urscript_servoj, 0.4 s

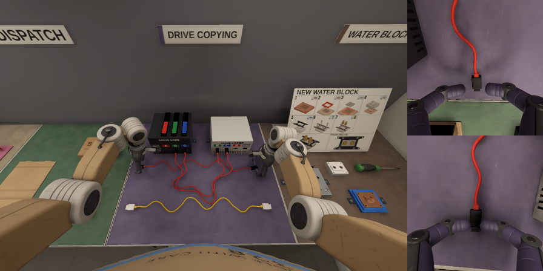R joints 27 -6 11 65 -7 -92 -4, 444 -236 0, -1 17 -99, 100 8 0, 12, tips 0 -14 130, 0 14 130. L joints 35 5 -7 58 -48 -94 55, 453 280 22, -1 19 -98, -100 -7 0, 26, tips 0 22 130, 0 -21 131. Torso joints 644. Base. Head 0 50. Camera 93 0 658, 64 0 -77, 0 -100 0
servoj([0.4647, -0.1011, 0.1863, 1.1310, -0.1245, -1.6033, -0.0740]) # right
rq_move(231) # right
set_thumb([0.000, -0.014, 0.130]) # right
set_index([0.000, 0.014, 0.130]) # right
servoj([0.6044, 0.0791, -0.1274, 1.0059, -0.8351, -1.6399, 0.9676]) # left
rq_move(202) # left
set_thumb([0.000, 0.022, 0.130]) # left
set_index([0.000, -0.021, 0.131]) # left
set_torso([0.644])
set_base([0.000, 0.000, 0.0000])
set_head([-0.0004, 0.8732])

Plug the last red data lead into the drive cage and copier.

servoj([0.4566, -0.1024, 0.1866, 1.1416, -0.1253, -1.6088, -0.0741]) # right
rq_move(212) # right
set_thumb([0.000, -0.020, 0.130]) # right
set_index([0.000, 0.020, 0.130]) # right
